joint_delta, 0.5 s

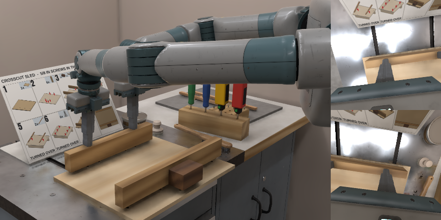R joints 79 40 -88 93 -99 85 85, 641 -238 94, 1 0 -100, -53 -85 0, 0. L joints 85 -2 -99 50 -91 74 21, 745 -70 96, 9 -6 -99, -53 -85 0, 0. Torso joints 810. Base. Camera 314 1114 624, 15 -93 -32, -99 -16 1

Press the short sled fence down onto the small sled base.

R475489492469487476484501 L470479494443497484467500 T497 B500500500
